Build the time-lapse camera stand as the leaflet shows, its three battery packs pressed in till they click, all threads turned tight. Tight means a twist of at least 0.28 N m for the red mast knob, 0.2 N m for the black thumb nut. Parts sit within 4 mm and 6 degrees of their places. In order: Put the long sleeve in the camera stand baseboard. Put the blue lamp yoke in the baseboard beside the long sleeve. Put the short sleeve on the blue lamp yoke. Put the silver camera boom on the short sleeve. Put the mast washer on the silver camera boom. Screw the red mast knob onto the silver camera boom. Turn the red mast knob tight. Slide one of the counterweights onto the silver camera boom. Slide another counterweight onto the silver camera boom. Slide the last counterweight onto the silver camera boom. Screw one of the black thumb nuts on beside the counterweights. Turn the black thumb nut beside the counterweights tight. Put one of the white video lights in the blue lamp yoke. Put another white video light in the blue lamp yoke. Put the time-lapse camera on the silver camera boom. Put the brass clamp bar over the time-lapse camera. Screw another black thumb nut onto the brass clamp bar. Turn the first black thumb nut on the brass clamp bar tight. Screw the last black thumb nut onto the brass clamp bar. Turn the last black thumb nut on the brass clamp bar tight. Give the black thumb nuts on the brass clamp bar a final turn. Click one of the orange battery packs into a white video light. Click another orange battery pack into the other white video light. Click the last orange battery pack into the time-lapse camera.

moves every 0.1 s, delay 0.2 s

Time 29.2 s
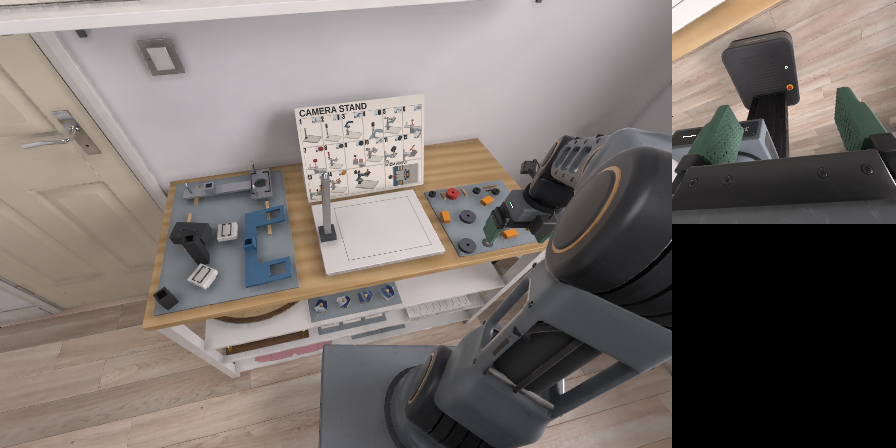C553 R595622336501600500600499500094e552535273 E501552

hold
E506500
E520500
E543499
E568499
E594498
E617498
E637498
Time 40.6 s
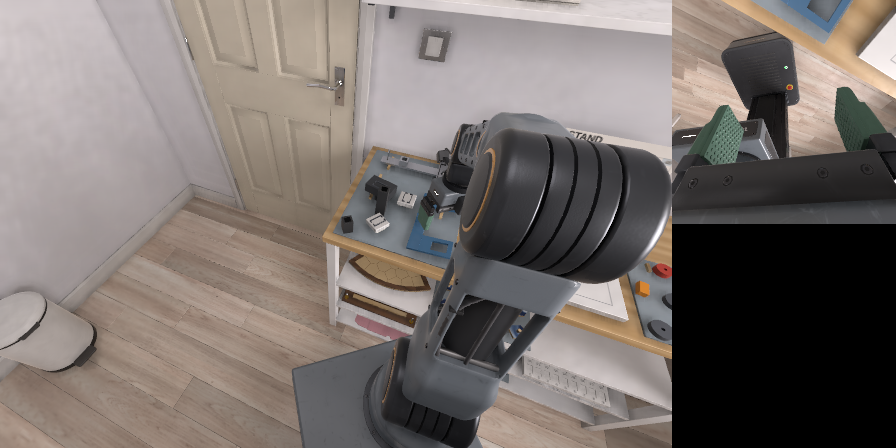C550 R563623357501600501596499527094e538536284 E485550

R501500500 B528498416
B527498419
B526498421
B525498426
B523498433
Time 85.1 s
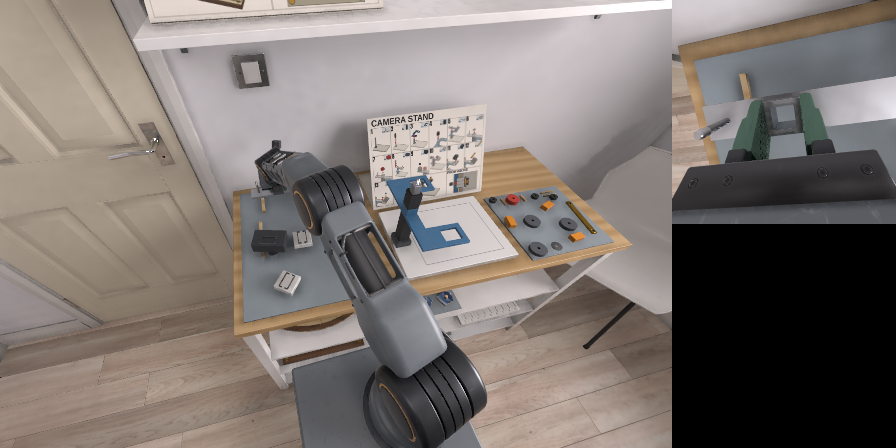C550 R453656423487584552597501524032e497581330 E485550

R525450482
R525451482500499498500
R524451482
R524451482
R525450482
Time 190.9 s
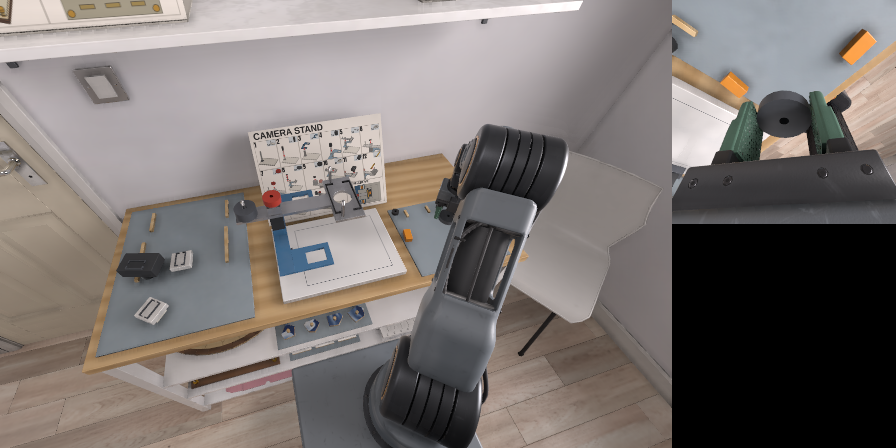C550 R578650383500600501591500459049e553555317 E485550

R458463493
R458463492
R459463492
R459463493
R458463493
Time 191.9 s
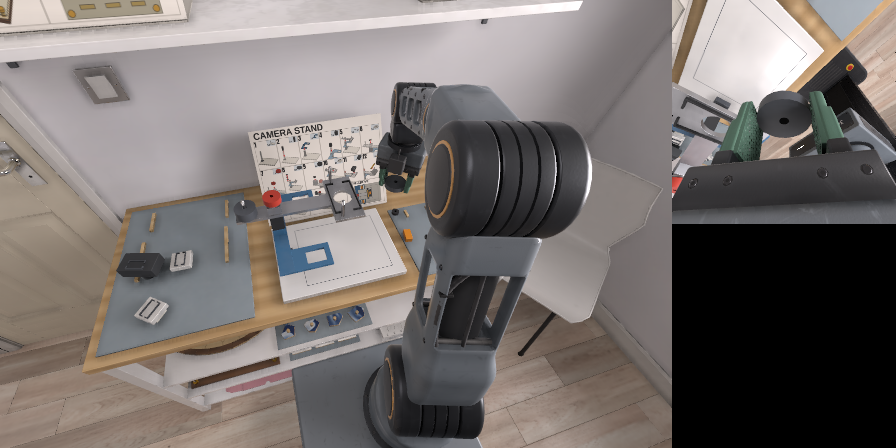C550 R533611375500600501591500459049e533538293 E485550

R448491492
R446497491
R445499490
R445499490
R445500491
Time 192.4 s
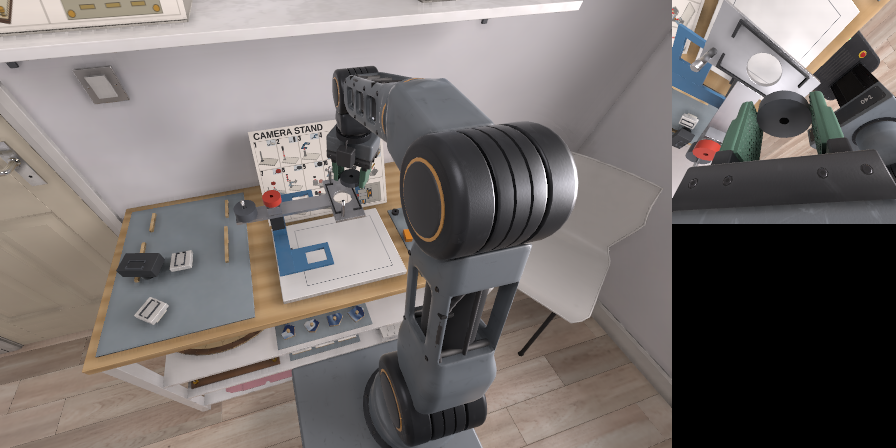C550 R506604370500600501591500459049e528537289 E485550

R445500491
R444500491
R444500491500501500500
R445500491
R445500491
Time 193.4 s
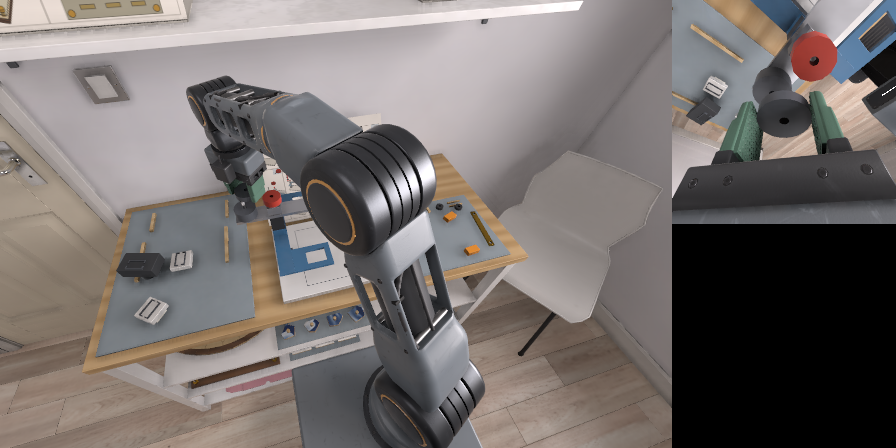C550 R450606360500600501591500458049e508544297 E485550

R498501500
hold
hold
R501502501
R501504501
R500506502
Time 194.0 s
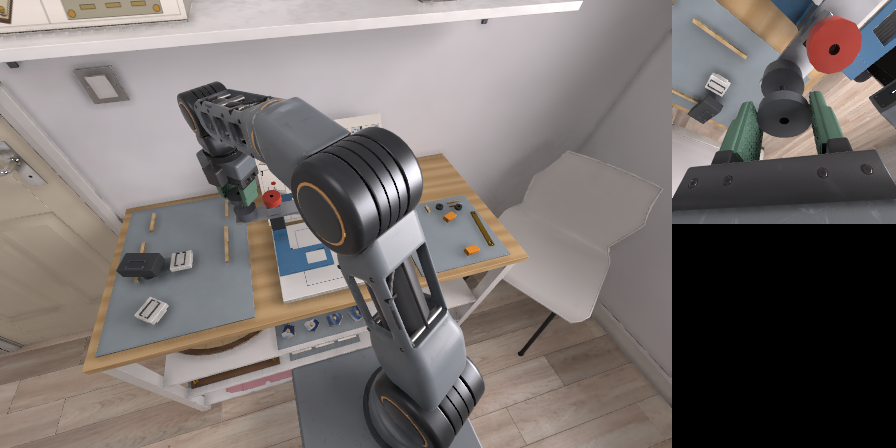C550 R447607360500600501591501458049e505545298 E485550

R500507502
R500508501500500501500
R500506500
R501504500
R500503500
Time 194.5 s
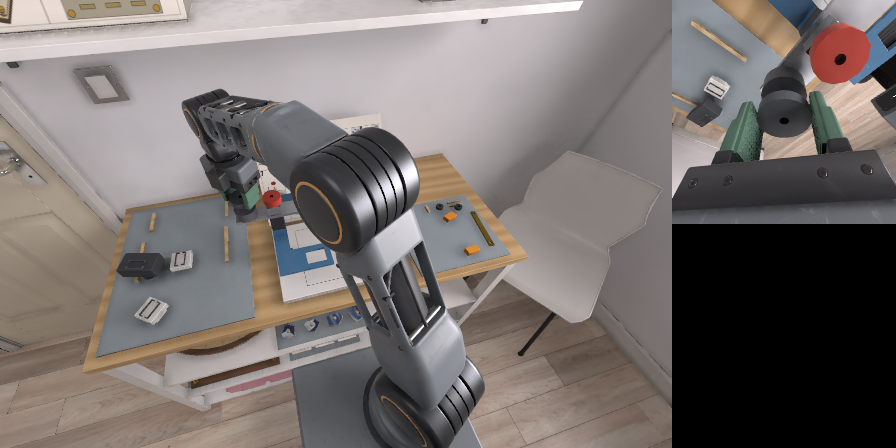C550 R447611360499600501591501458049e505546298 E485550

R500501500
hold
hold
R500502500
R500504500
R500507500
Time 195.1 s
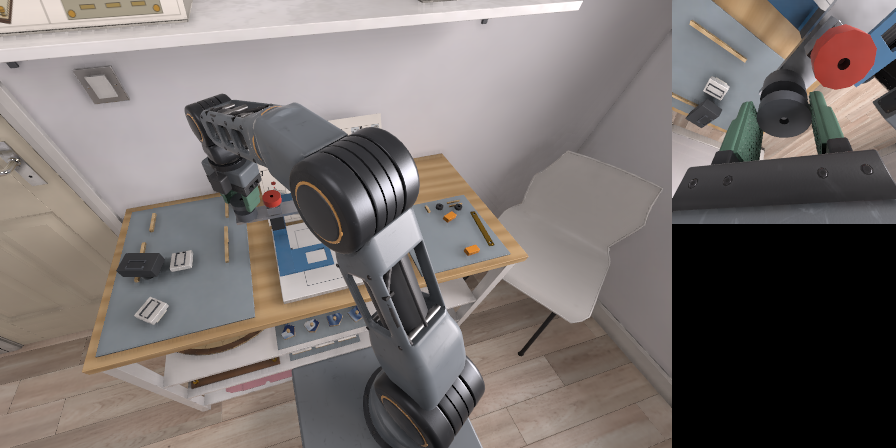C550 R448613360499600501591501458049e505546299 E485550

R501508500
R501507500
R500504500
hold
R500501500
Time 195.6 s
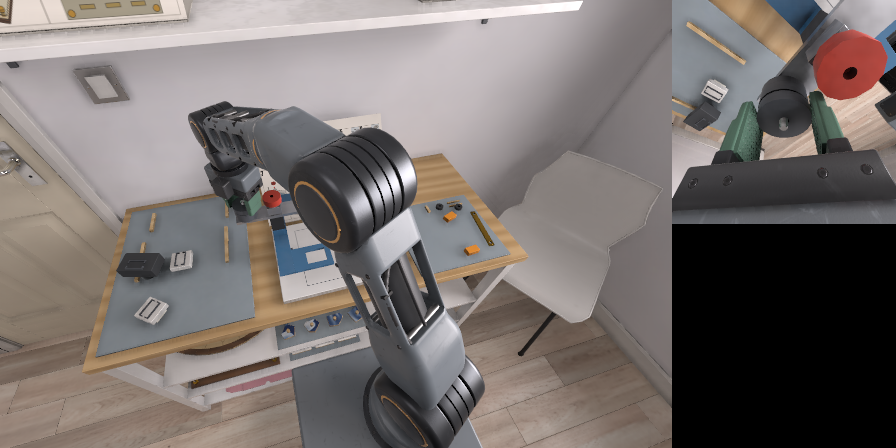C550 R448616360499600501591501458049e504546299 E485550

hold
hold
R500501500500500499512
hold
hold
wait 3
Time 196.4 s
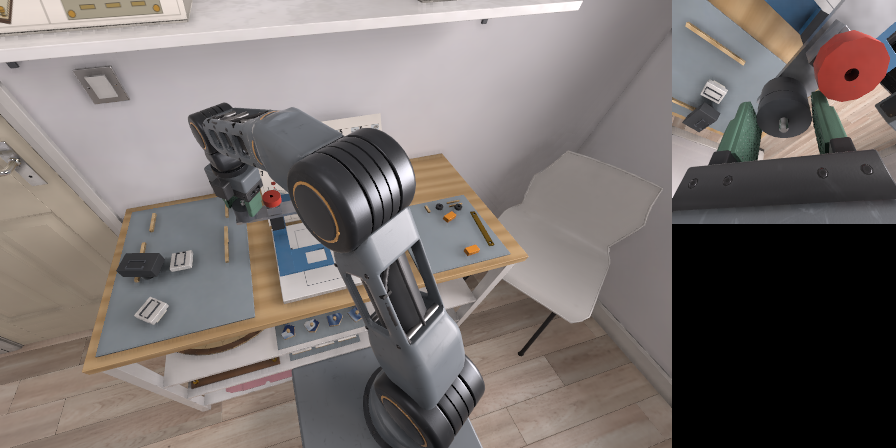C550 R448617360500600501591501458057e504547299 E485550

R500497500
R500492500
R503483498500499501500
R507475495500496501500
R515470488500491500500
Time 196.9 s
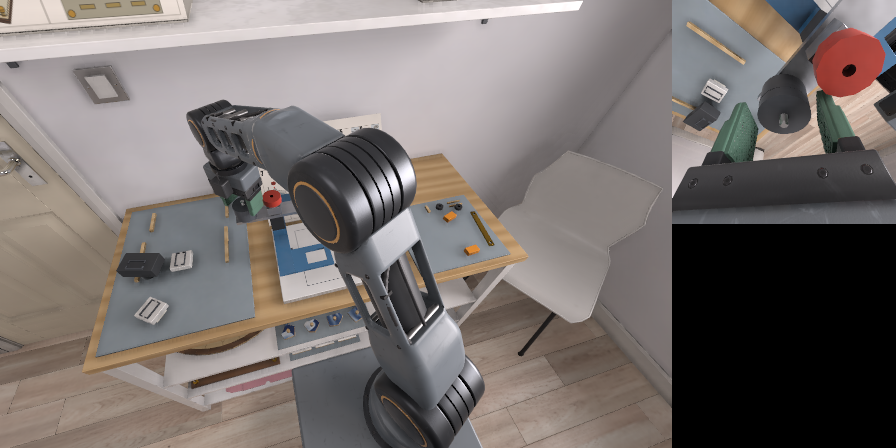C550 R448614360500600501591501458061e504546299 E485550

R524470481500485500500
R534474481500481500500
R541481487500479500500
R546489498500478499500
R550495508500477499500
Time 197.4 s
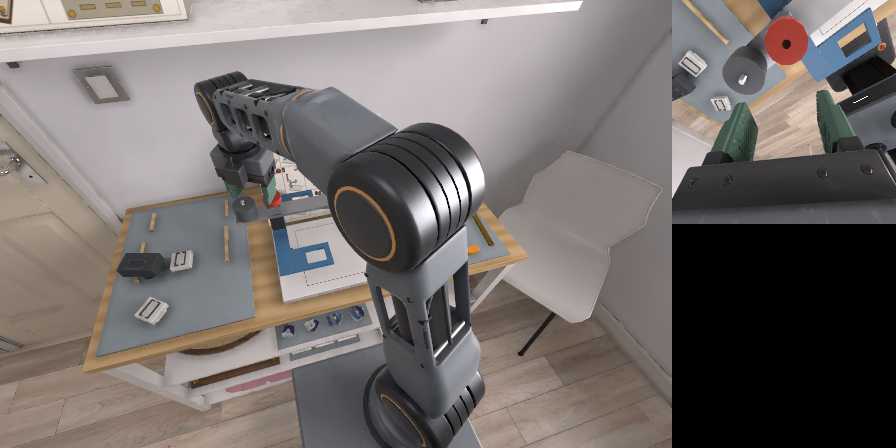C550 R460600353499600501598502482061e514539290 E485550

R552499514499477500500
R553501516499477500500
R553501517500478499500
R554500517501478499500
R554500517500477500500
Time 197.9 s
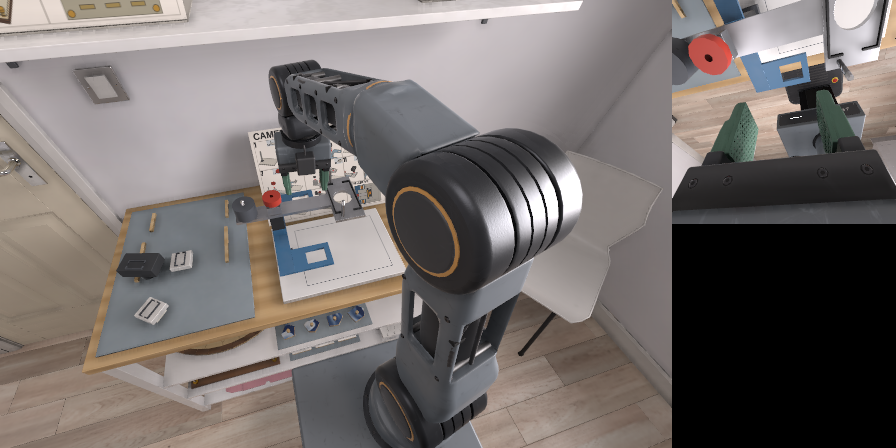C550 R487598358498600500597501524061e525536283 E485550

R554501517500477500500
R553502518500477499500
R551503518501477499500
R546509519501477499500
R538520522500478499500
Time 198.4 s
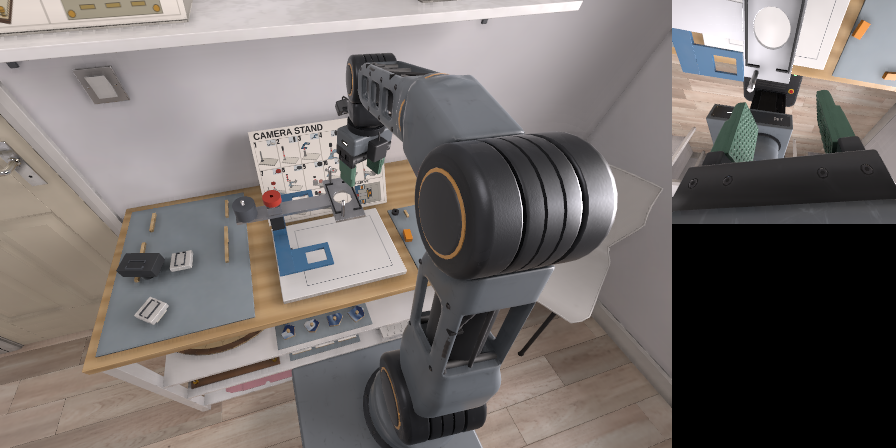C550 R516598367499600500578501562061e530536284 E485550

R529531526500478500500
R522540528501477500500
R518544528501477499500
R516546529501477499500
R516547530501478500500
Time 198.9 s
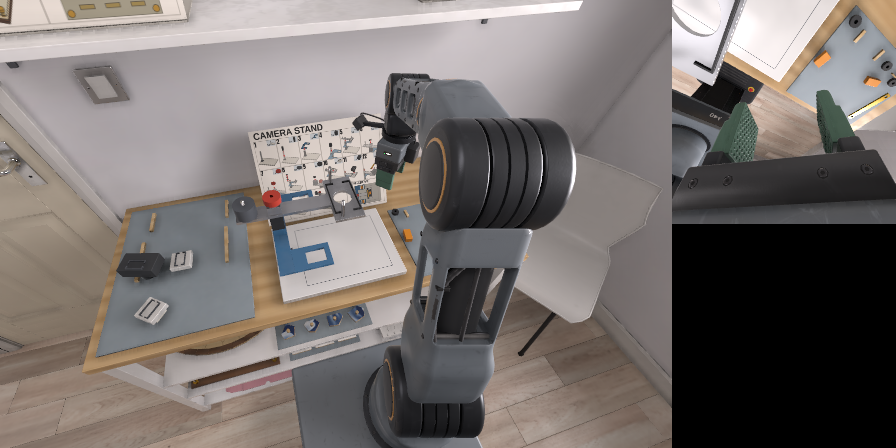C550 R533612380499600500546501589061e533539296 E485550

R516547529501478500500
R516547529501477500500
R516547529501477500500
R516546529501477500500
R516546529501477499500
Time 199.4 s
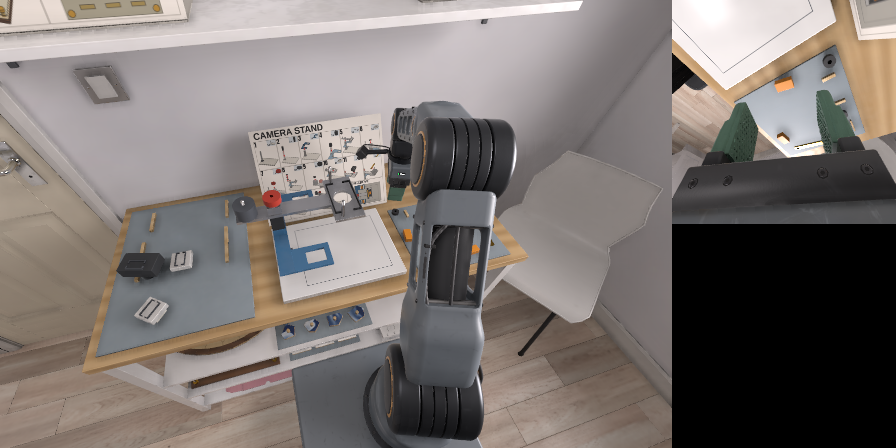C550 R541637395499600500505500600061e536550316 E485550

R516546528501478499500
R515545527501479500500
R513537523501483500500
R509526516501488500500
R505515509501493500500
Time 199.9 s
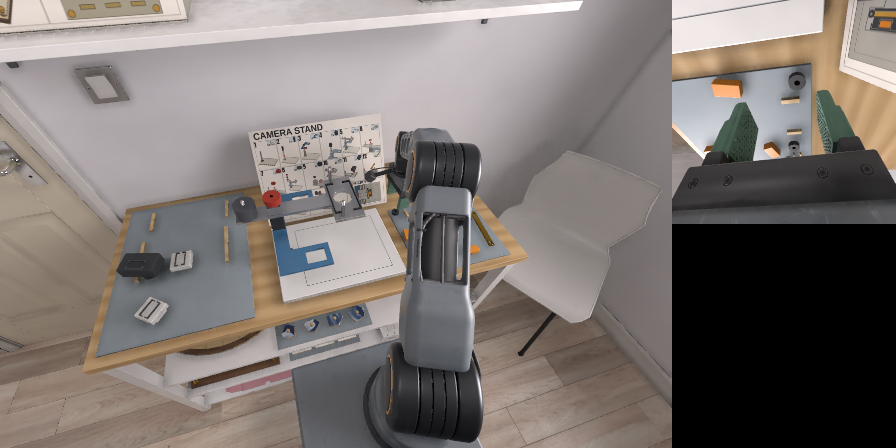C550 R550661410500600500465500594061e540570334 E485550

R502507504500497500500
hold
hold
hold
R500500500501500500480
hold
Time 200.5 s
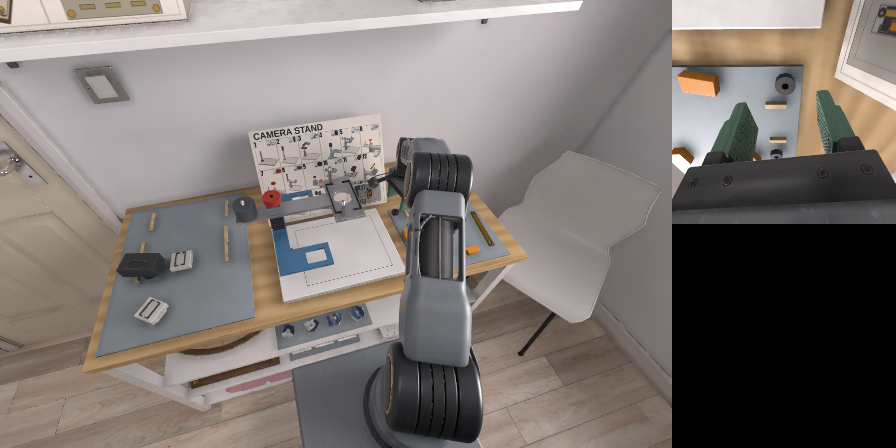C550 R551666413500600500456500590061e542578338 E485550

R500500500500500500500
hold
hold
hold
hold
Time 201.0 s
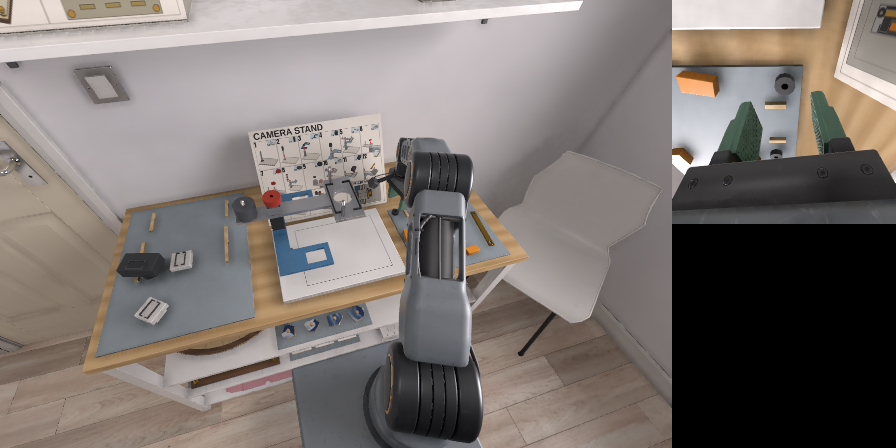C550 R551666413500600501456499590047e542578338 E485550

hold
R500502500
R500507500
R499515501
R499522501
R499525501
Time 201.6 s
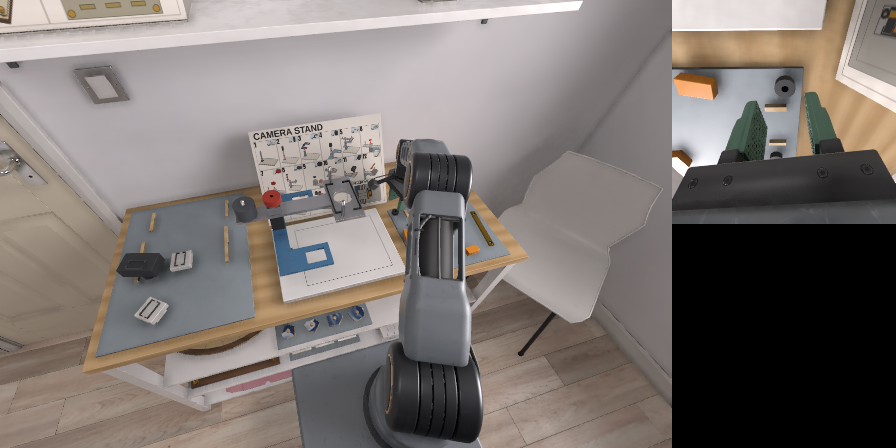C550 R551668413500600500456499590041e542579338 E485550

R500522500
R500515500
R500509500
R500504500
hold
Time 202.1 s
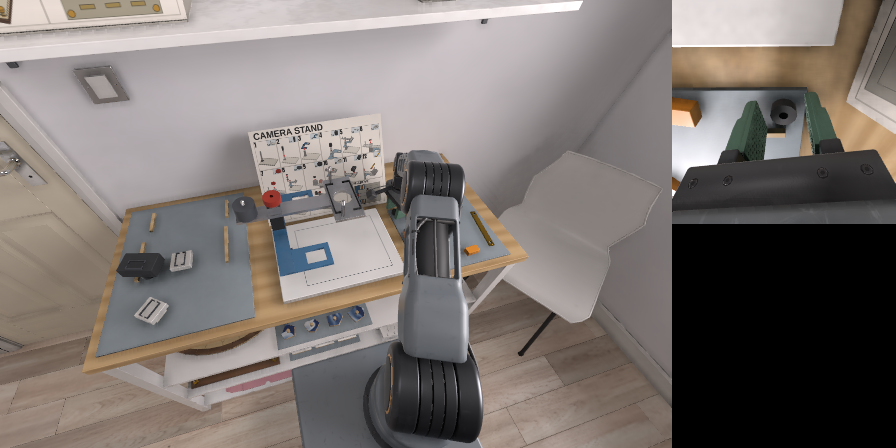C550 R551679414500600500456500590041e542585341 E485550

R500500500
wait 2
R500500500500501499460
hold
R500500500500500500500
hold
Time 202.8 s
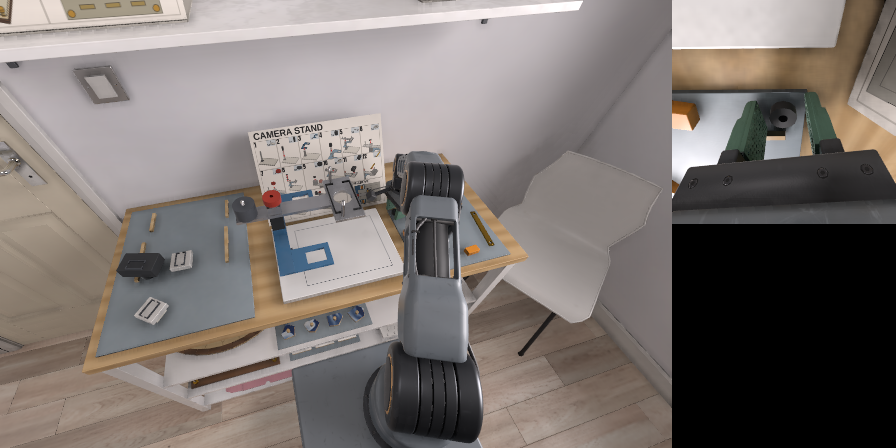C550 R551680414500600501457500590041e542586341 E485550

R500500500
hold
hold
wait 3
R500494500
R499487499500499500500
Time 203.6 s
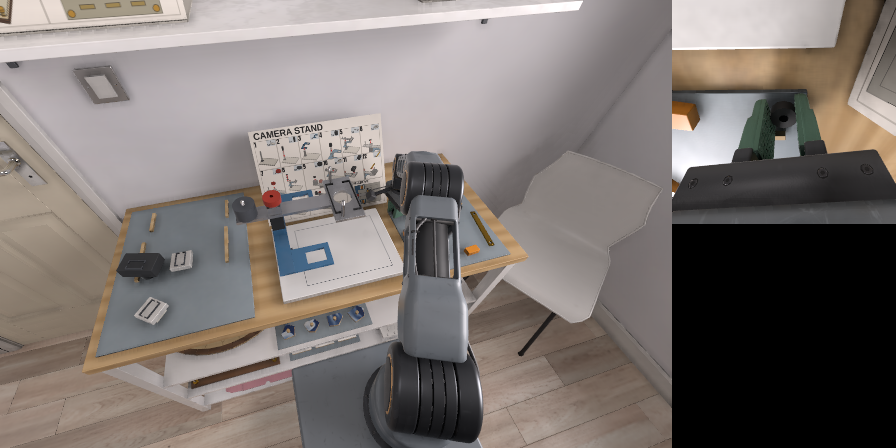C550 R551680414500600501457500590023e542586341 E485550

R495475495500496500500
R491465491500493500500
R487457486500490500500
R483454483500487500500
R481452481499485500500
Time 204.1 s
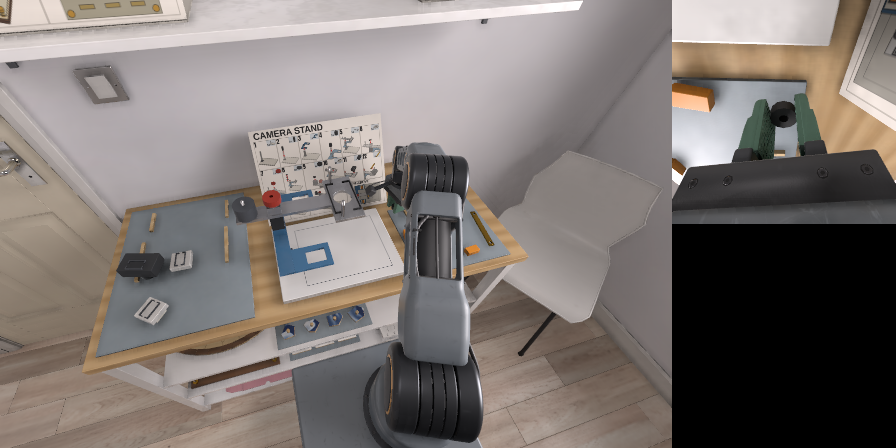C550 R549670412500600501452499588023e541578338 E485550

R481452480499484500500
R481452480499484500500
R481452480500485500500
R480452480500485500500
R481453480499485500500
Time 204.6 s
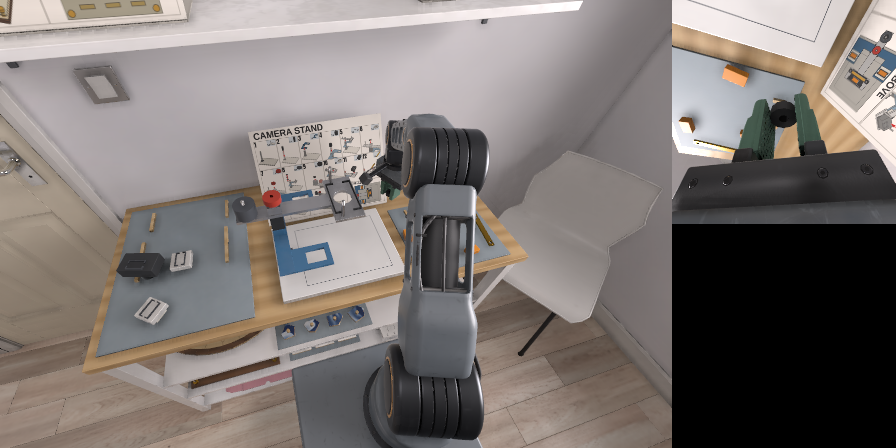C550 R539644402501600501430500571023e536558324 E485550

R481452480499484500500
R480452481499484500500
R479455480499484500500
R476459480500485501500
R470470479500485501500
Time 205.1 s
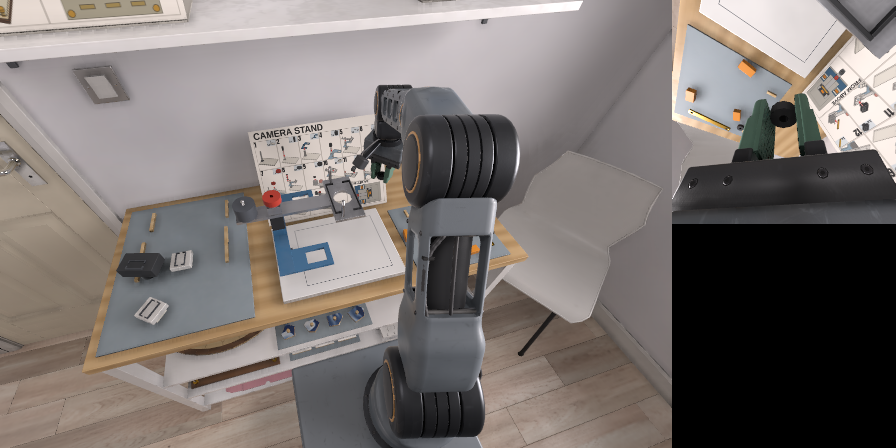C550 R529618391501600501413500548023e531545309 E485550

R462481477499484500500
R456492476499484500500
R453498475500485500500
R451500475500485500500
R451500476500485500500
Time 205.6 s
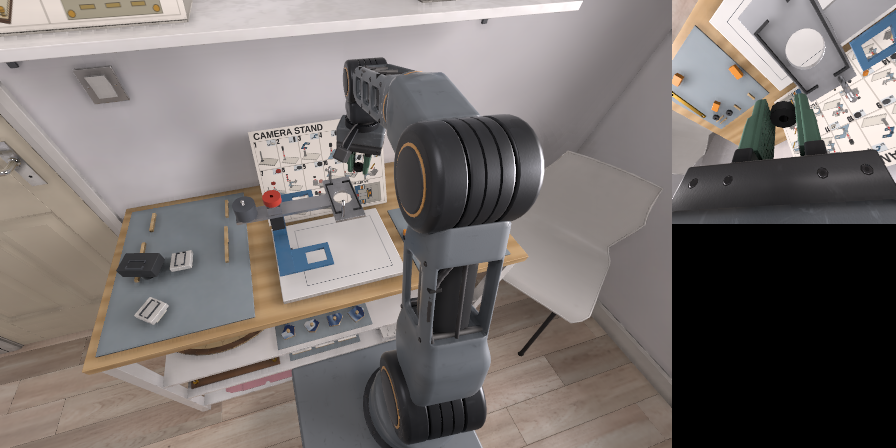C550 R511604379501600501402500521023e527539296 E485550

R451501477500485501500
R450500479500485501500
R448500483499484500500
R447500488499484500500
R446501492500485501500
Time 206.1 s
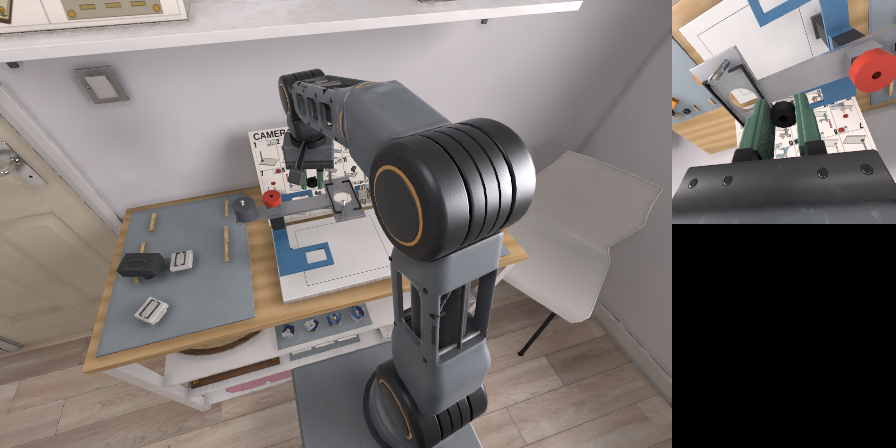C550 R484604366500600502400500493023e521538291 E485550

R446501494500485501500
R450503495500486501500
R458505496500488500500
R472507497500492500500
R485507499500496501500
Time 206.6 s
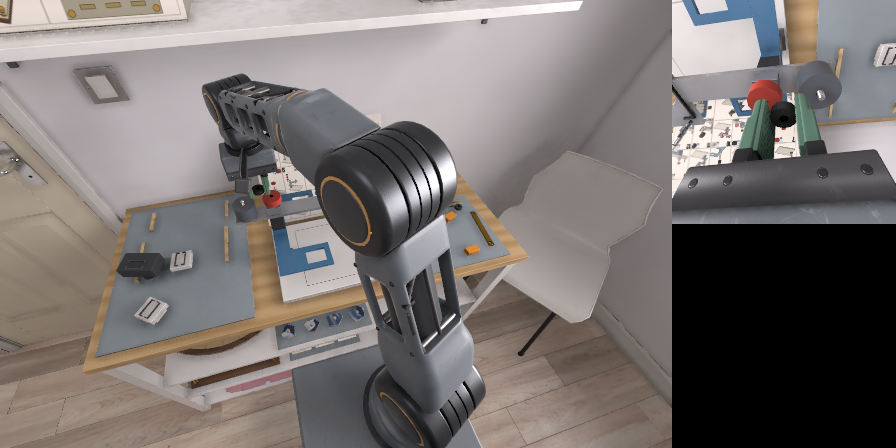C550 R456605360500600501406501465023e510543296 E485550

R494504501
hold
R500501500
hold
hold
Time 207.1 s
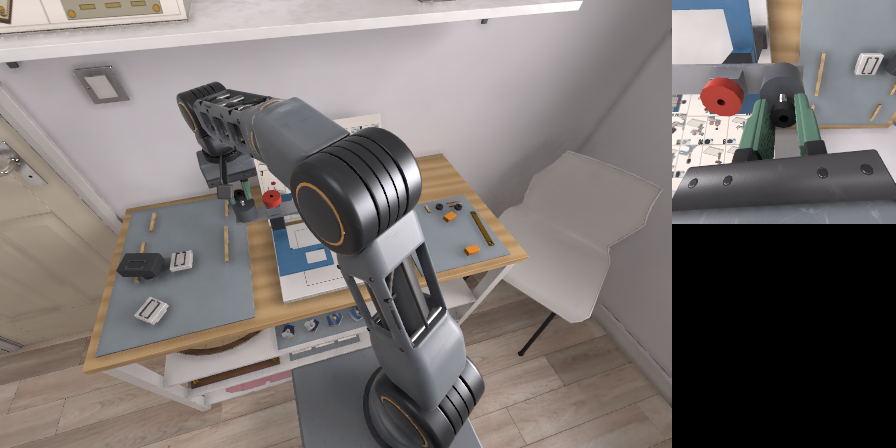C550 R447607360500600501410500457023e505545298 E485550

R500501501
R501504501
R501506502
R500507502
R500508501
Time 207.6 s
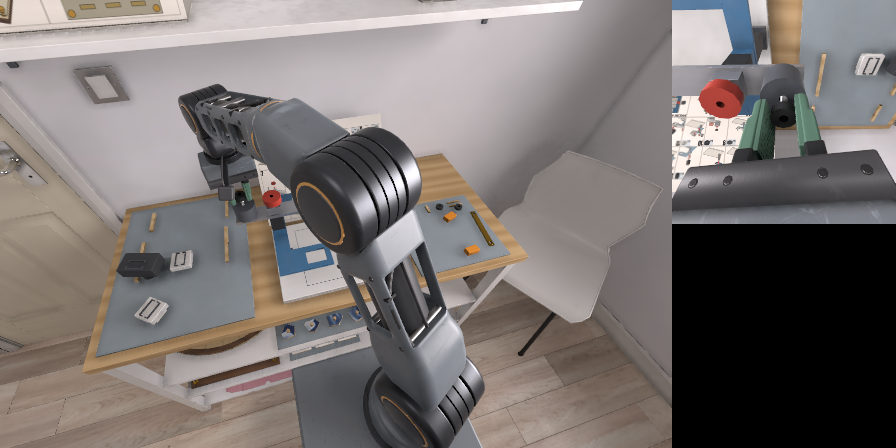C550 R447609360500600501410500457023e505545298 E485550

R500507500
R500505500
R501503500
hold
hold
R501503500500525500500
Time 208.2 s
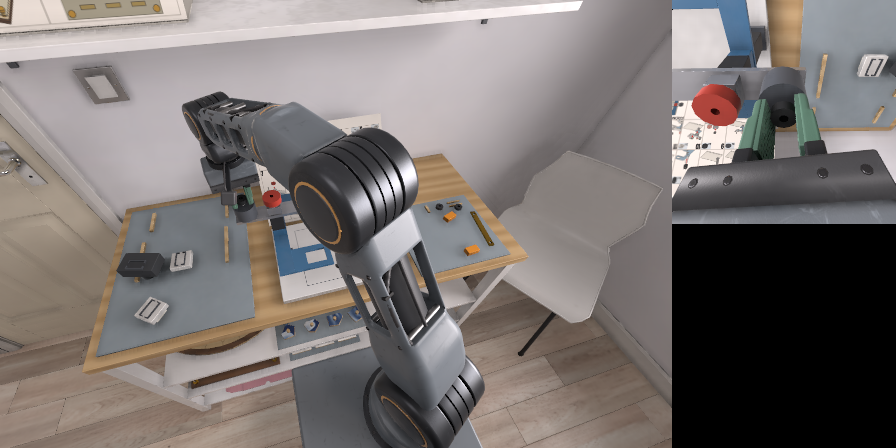C550 R447612360500600501410500457023e504546299 E485550

R501503500500549500500
R501503500500558500500
R501503500500559500500
R501503500500560500500
R501503500499559499500
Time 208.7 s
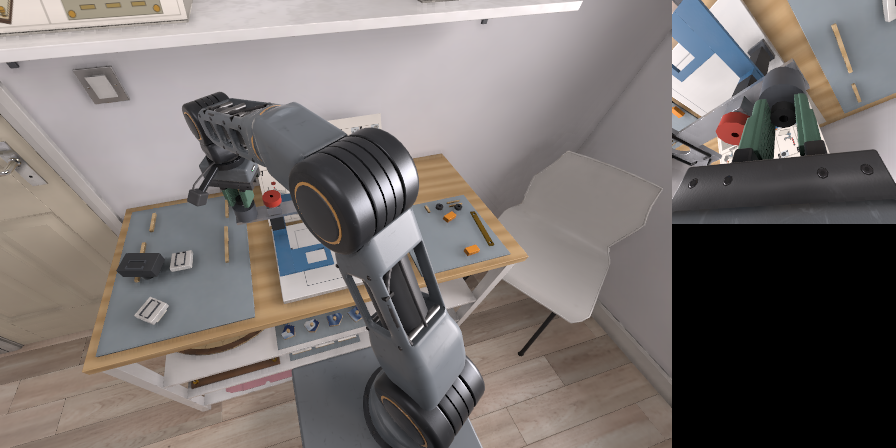C550 R447612360500600502403499524023e504546299 E485550

R501503500499559499500
R501503500500559500500
R501503499500560500500
R501503500499560500500
R500503500499559500500
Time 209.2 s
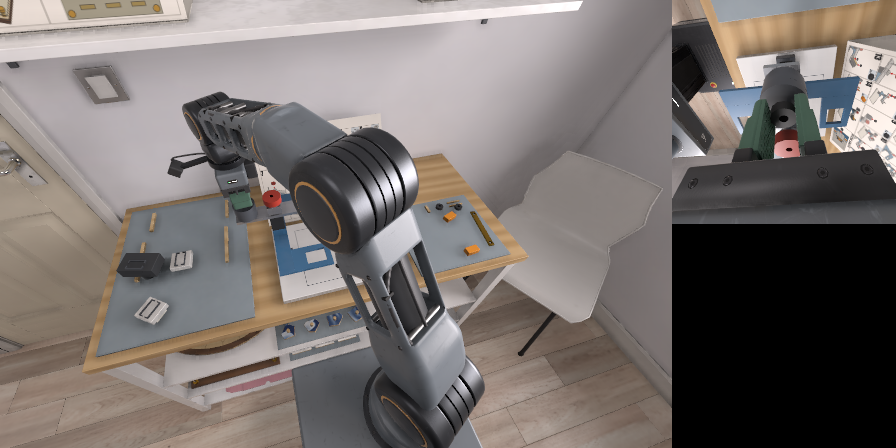C550 R448612360500600501477499597023e504546299 E485550

R500503500500559499500
R500503500500560499500
R500503500500560500500
R500503500500559500500
R500503500500559499500
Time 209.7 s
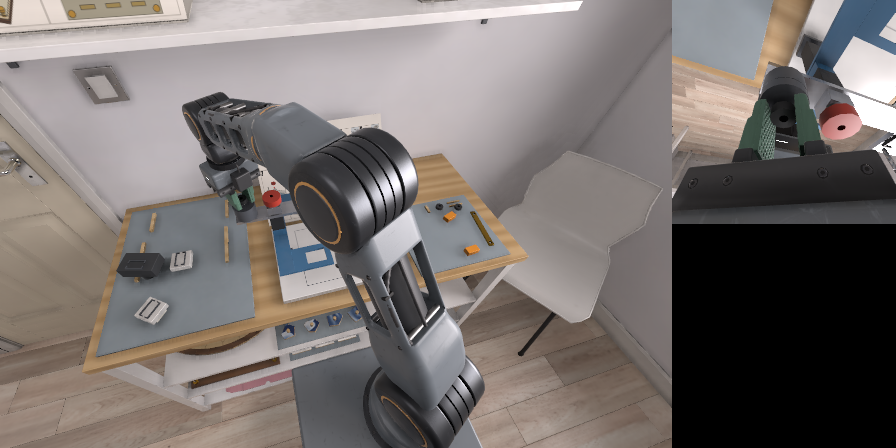C550 R447612360500600501577500564023e504546299 E485550

R500503500500559499500
R500503500500560500500
R500503501500559500500
R501503501500559499500
R501503501500560499500
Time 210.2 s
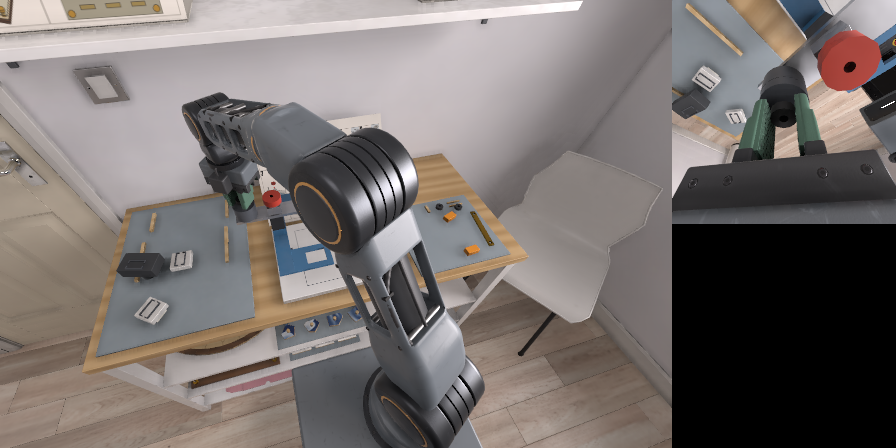C550 R447612360500600501592501461023e504546299 E485550

R501503501500560500500
R501503501500559500500
R501503500499559499500
R501503500499559499500
R501503500500555499500
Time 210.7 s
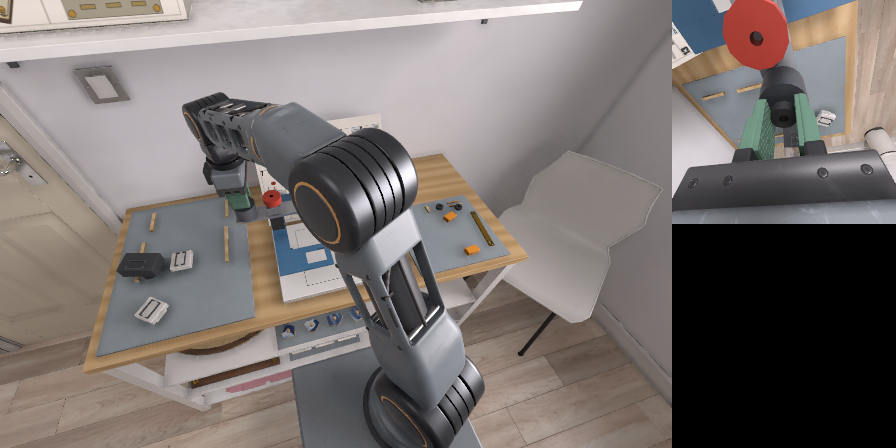C550 R447612360500600501507501400023e504546299 E485550

R501503500500535499500
R501503500500513500500
hold
hold
R501503500499500499513
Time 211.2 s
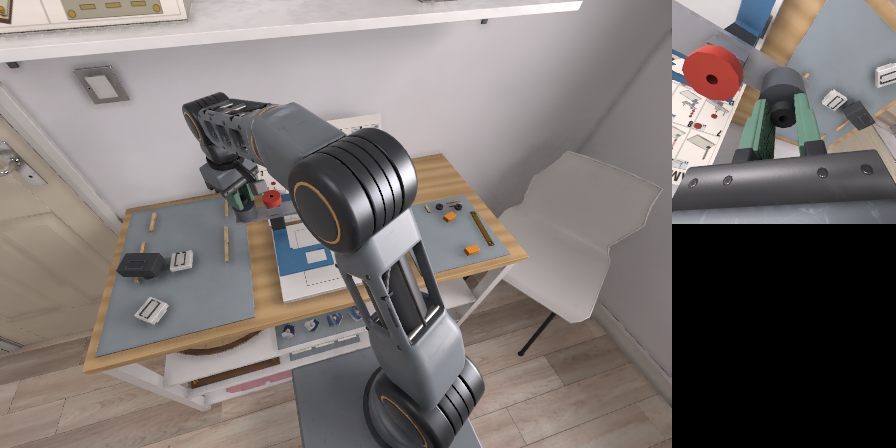C550 R447612360499600501446500416023e504546299 E485550

hold
hold
hold
hold
hold
R500500500500497500500
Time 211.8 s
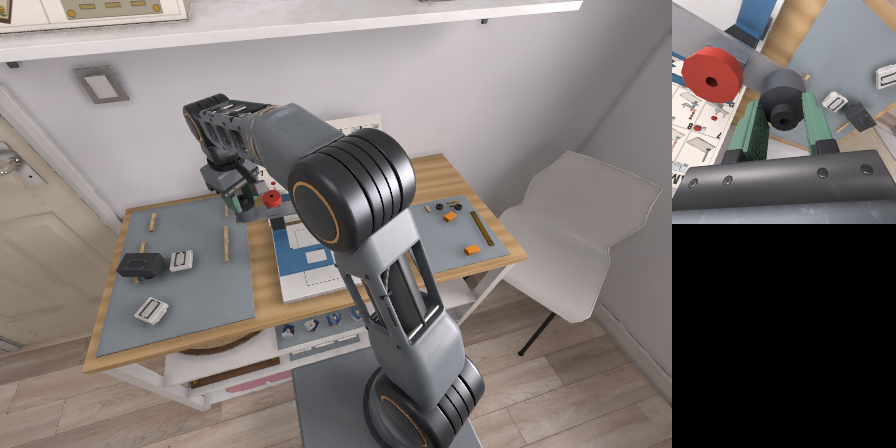C550 R447613360500600500446500416036e504546299 E485550

R500500500500478500500
R500500500500457501500
R500499499500447501500
R501499499500445500500
R500500500500445500500
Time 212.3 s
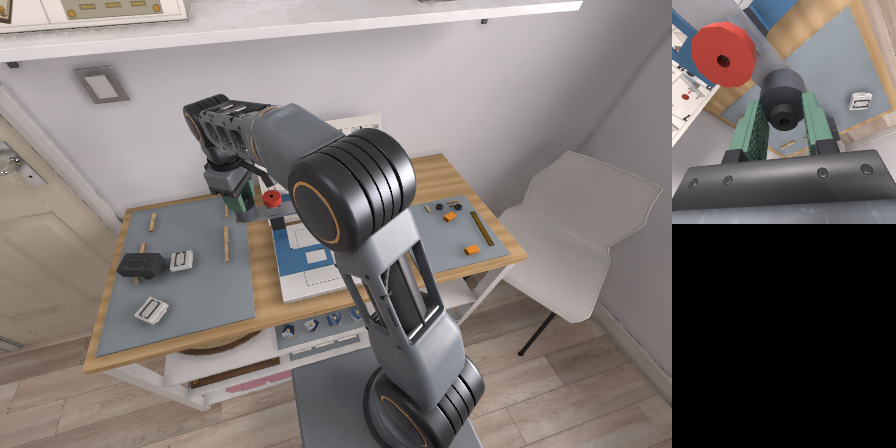C550 R447613360500600500486500401036e504546299 E485550

R500500500500445500500
R500500500499445500500
R501499500499445501500
R501500500500445501500
R501500500500445500500
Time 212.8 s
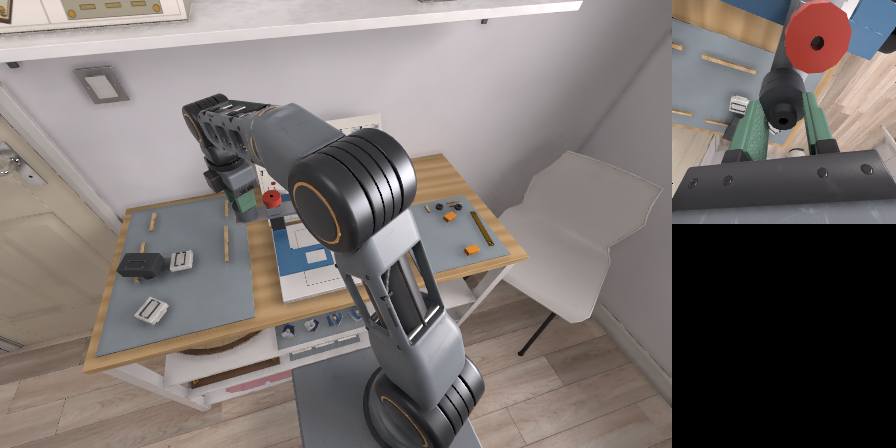C550 R447612360500600500578500437036e504546299 E485550

R500499500500445500500
R499499501500445500500
R500500500500445500500
R500500500499445500500
R500500500499445500500
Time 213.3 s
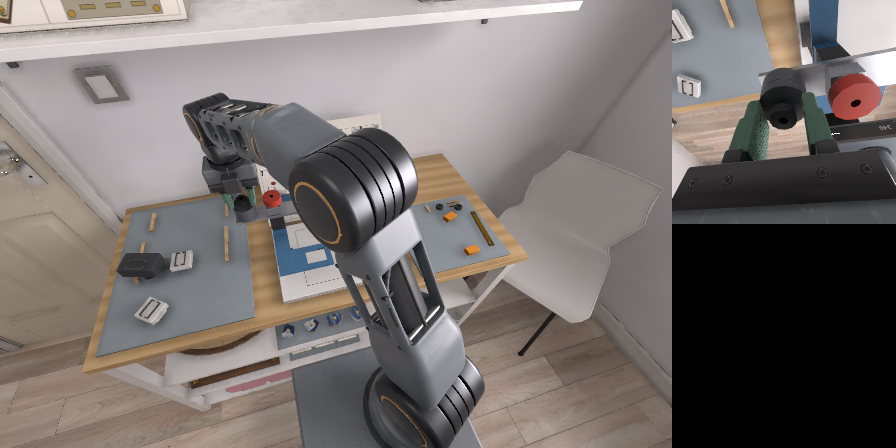C550 R447612360500600501594500535036e504546299 E485550

R500500500500445501500
R500500500500445501500
R501499500500445500500
R500500500500445500500
R500500500500445500500
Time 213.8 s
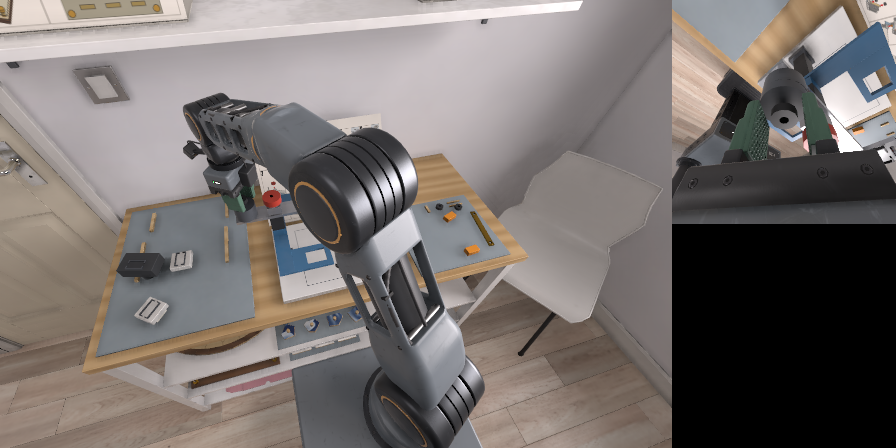C550 R447612360500600500518500598036e504546299 E485550

R500500500500445500500
R500499500500445500500
R500499500499445500500
R500499500499445501500
R500500500500445501500
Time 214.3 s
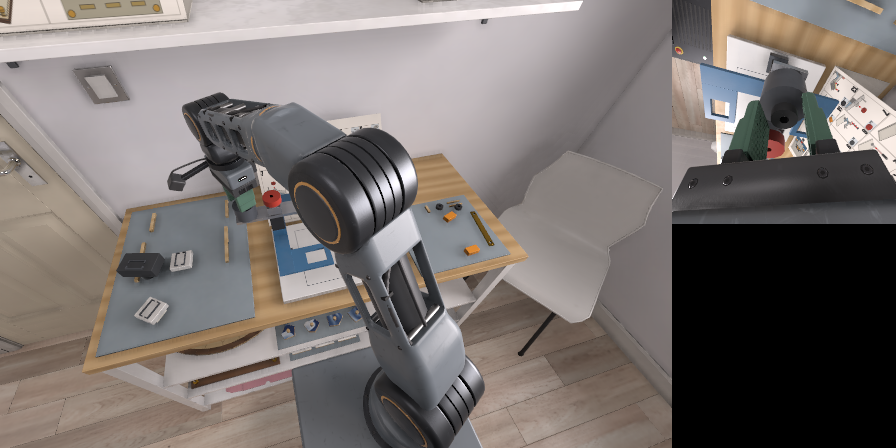C550 R447612360500600501424500565036e504546299 E485550

R501500500500445501500
R500500500500445500500
R500500500500449500500
R500500500500468500500
hold
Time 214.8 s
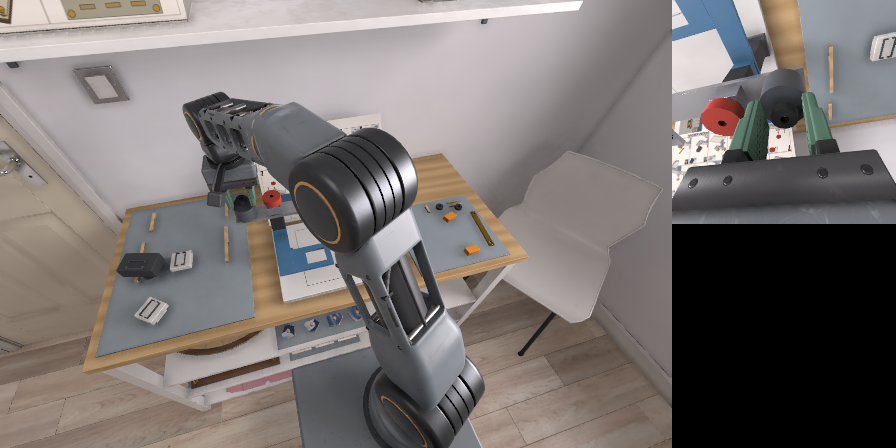C550 R447612360500600500405500469036e504546299 E485550

hold
hold
R500499500500500500479
hold
R500500500
hold
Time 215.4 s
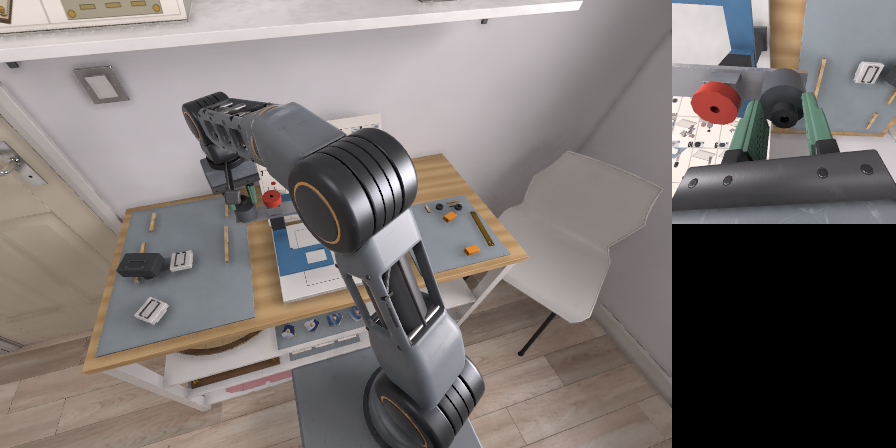C550 R447612360500600500412500452036e504546299 E485550

hold
hold
R501500500500512500500
R501500500500534500490
R500500500500550500500
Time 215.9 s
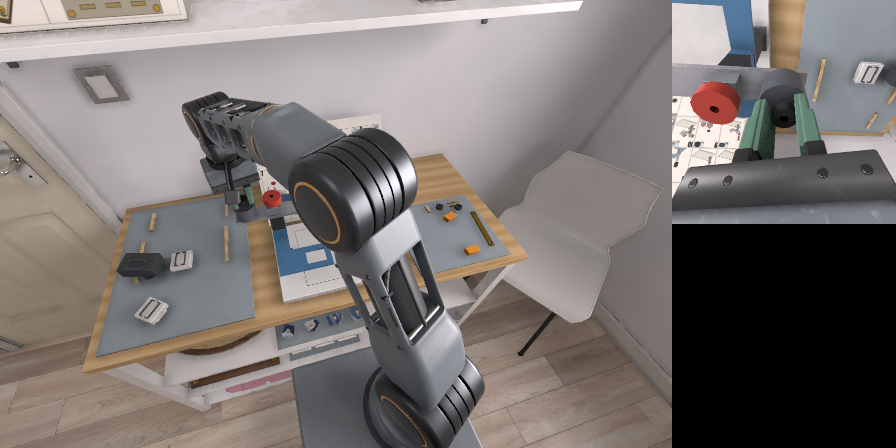C550 R447612360500600500411500454023e504546299 E485550

R500500501500555499500
R501500501500555499500
R501500501501555499500
R501500500500555499500
R501500500500555499500
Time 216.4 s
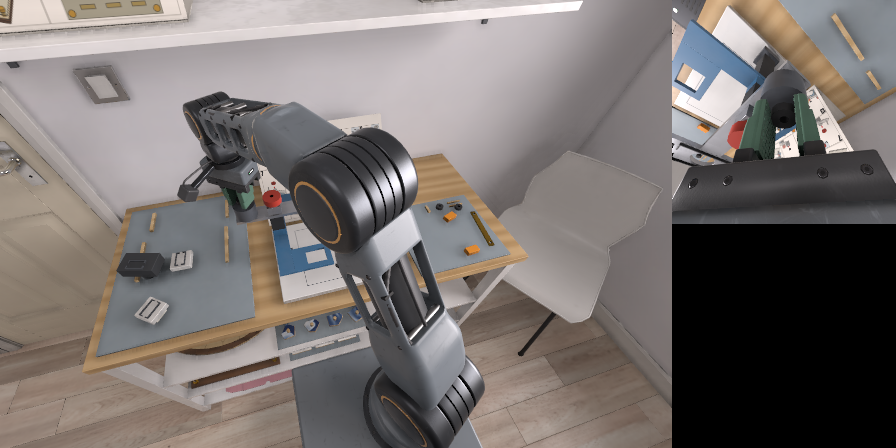C550 R447612360500600500410500544022e504546299 E485550

R501500500500555499500
R501500500500555499500
R501500500500555499500
R501500500500555499500
R502500500500555499500
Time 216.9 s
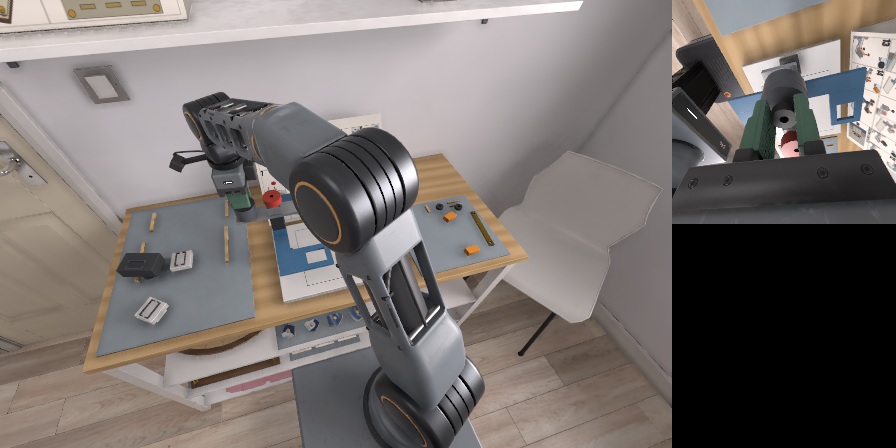C550 R447612360499600501491499600022e505546299 E485550

R501500500499555499500
R501500500499555499500
R501500499500555499500
R501500499500555499500
R501500499500555499500
